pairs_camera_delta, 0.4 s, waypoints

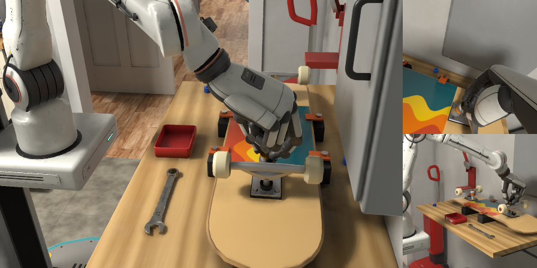R 125 23 817, 13 76 64, 95 10 -31, 8, tips 22 52 176, 34 79 177, 9 83 178, -14 58 83, -30 58 75. Base. Camera 573, -4 -87 -50

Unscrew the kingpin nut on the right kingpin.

position x=+1 y=+0 z=-1 rotation rx=-1.5 ry=-21.4 rz=-19.0 grip=-8 thumb thumb_x=+1 thumb_y=+19 thumb_z=-7 index index_x=-2 index_y=-8 index_z=-3 middle middle_x=-1 middle_y=-13 middle_z=-6 ring ring_x=-1 ring_y=+2 ring_z=-4 little little_x=+0 little_y=+1 little_z=-3 | base forward=+0 left=+0 turn_left=+0.0
